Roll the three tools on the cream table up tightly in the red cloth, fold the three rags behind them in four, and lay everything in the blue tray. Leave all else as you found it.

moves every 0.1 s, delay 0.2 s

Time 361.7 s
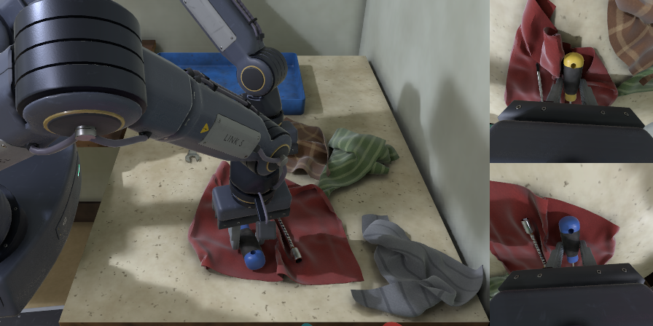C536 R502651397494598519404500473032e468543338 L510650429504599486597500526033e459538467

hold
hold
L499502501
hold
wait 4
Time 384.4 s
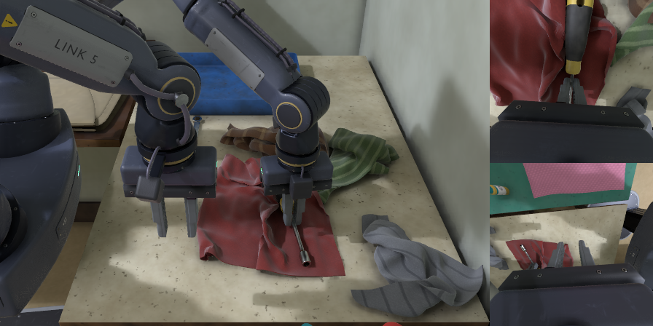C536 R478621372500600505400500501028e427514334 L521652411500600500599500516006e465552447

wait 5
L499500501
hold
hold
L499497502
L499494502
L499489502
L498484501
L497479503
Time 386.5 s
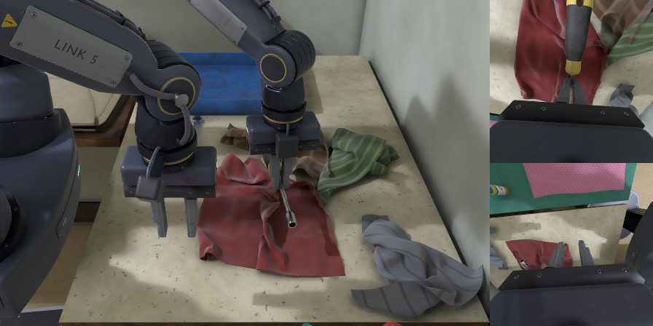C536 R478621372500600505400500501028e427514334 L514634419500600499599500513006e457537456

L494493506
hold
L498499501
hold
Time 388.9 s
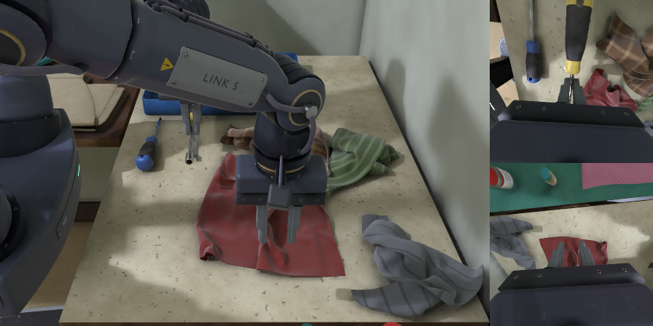C536 R514626375500600504400500501028e456530336 L472637461500600500600500502006e430516484

R522506504 L479514519501502500500
R521507505 L485516515
R519507507 L490517510
R516507507 L493517506
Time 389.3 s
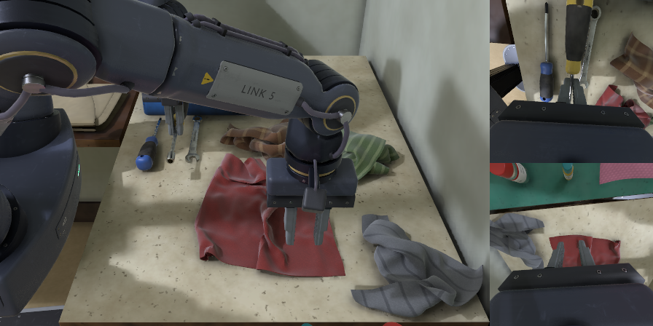C536 R524629376500600504400500501028e463535339 L464643469500600501600500499006e430517487

R514506506 L496515504
R509504505 L497511503
R506502504 L498507501
hold
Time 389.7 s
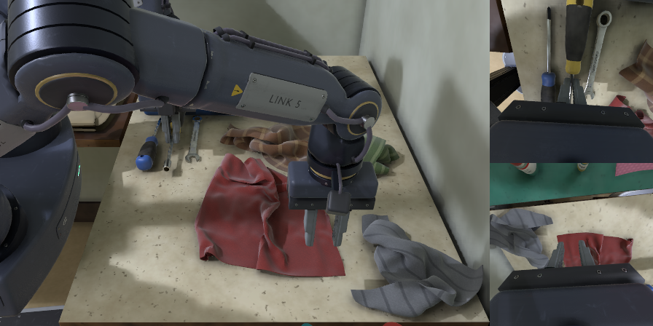C536 R530632379500600504400500501028e467540342 L462650471500600501600500499006e435519486

L499500500
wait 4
R499499499 L500499499
hold
hold
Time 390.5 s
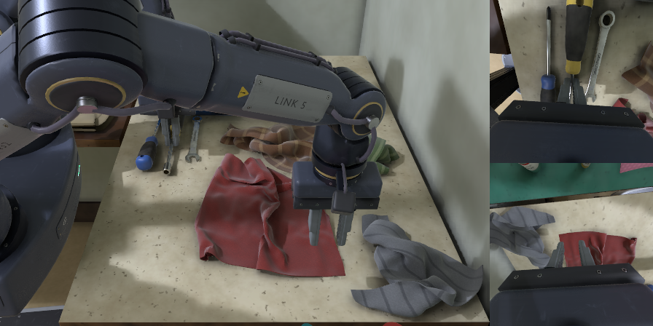C536 R531632379500600504400500501028e468540342 L462651471500600501600500499006e436520486

hold
L499500500
hold
L499501500499500500500
L498502500
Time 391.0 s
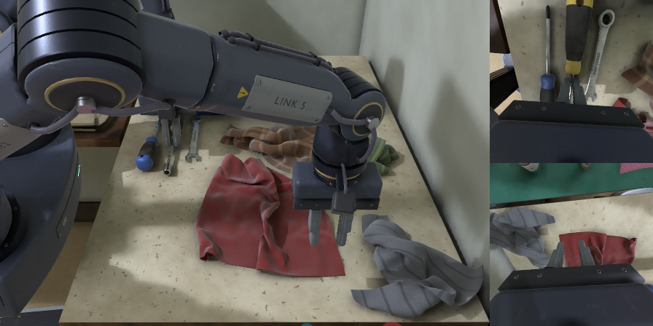C536 R530632379500600504400500501028e468540342 L462651471500600501600500499006e436520485

L498502500
L499502500
L499502500
L499499500
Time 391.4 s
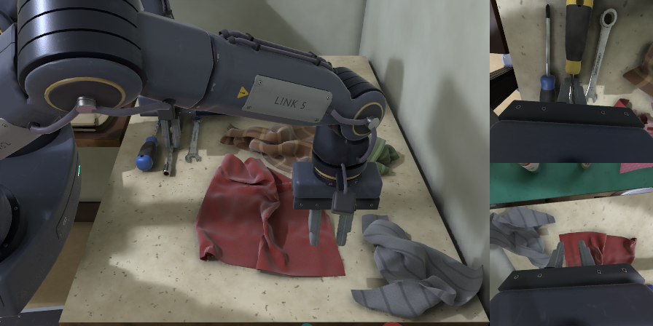C536 R530632379500600504400500501028e468540342 L462652471500600500600500499006e437520486

hold
hold
hold
hold
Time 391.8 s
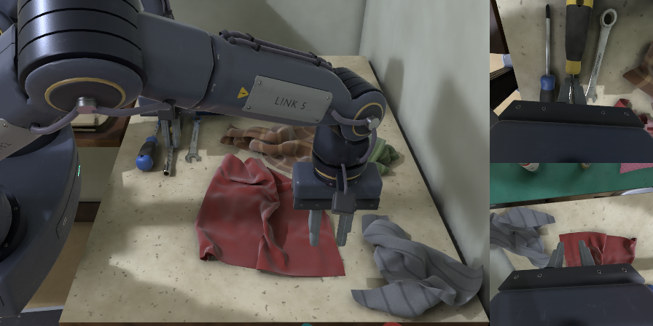C536 R530632379500600504400500501028e468540342 L462652471500600500600500499006e436520486

hold
L499500500500500500522
hold
hold
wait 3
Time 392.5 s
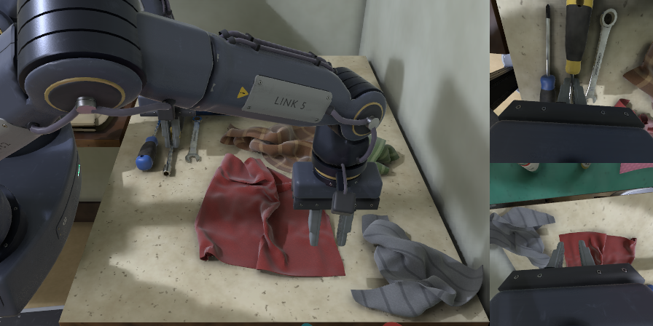C536 R530632379500600504400500501028e468540342 L462652471500600500600500499016e437521486

hold
hold
hold
L499497500
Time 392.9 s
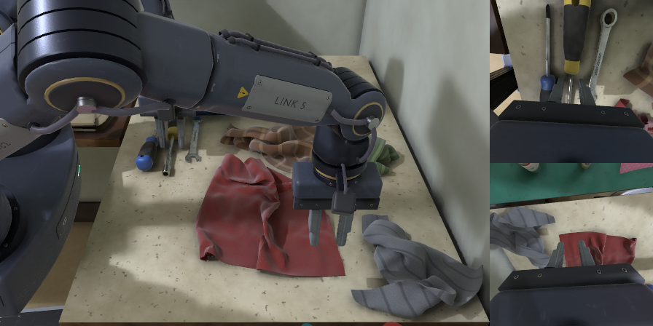C536 R530632379500600504400500501028e468540342 L462652471500600500600500499028e437521486

L499495500
L499490500
L500486500
L501481498
L504479496
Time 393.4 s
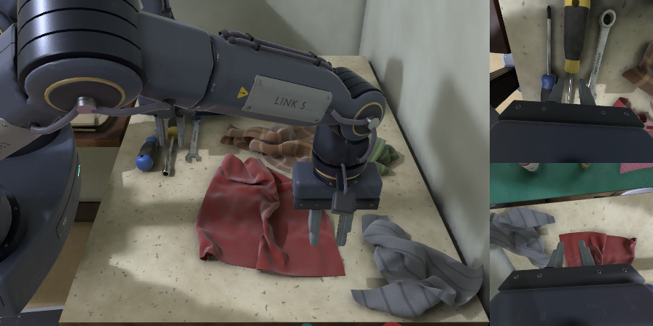C536 R530632379500600504400500501028e468540342 L462648471500600500600500499028e433519487

L510479493
L515481489
L520483485
L523483483
